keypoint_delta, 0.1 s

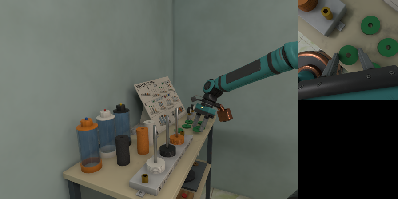R 246 385 954, -39 91 -16, -38 0 92, 50. Camera 421, -1 23 97, 100 3 0

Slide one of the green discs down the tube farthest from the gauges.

R491442464496500509503500490
